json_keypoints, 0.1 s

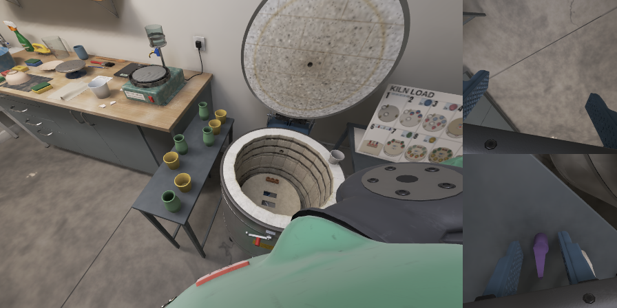R 83 -756 536, -1 0 -100, 100 8 -1, 41. L 592 692 1053, 0 0 -100, 0 100 0, 110. Base. Head -30 50. Camera 121 -38 1268, 55 -32 -77, -50 -87 0
{"right": {"points": [83.3, -755.6, 656.3, 52.2, -758.3, 536.4, 113.2, -753.4, 536.1]}, "left": {"points": [591.9, 691.6, 1173.0, 591.6, 756.7, 1053.0, 591.7, 626.7, 1053.0]}, "base": [0.0, 0.0, 0.000], "head": [-0.524, 0.873]}

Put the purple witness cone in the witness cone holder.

{"right": {"points": [83.7, -756.3, 656.5, 54.5, -758.9, 536.7, 111.5, -754.3, 536.4]}, "left": {"points": [591.8, 691.8, 1173.0, 591.5, 756.8, 1053.0, 591.6, 626.8, 1053.0]}}
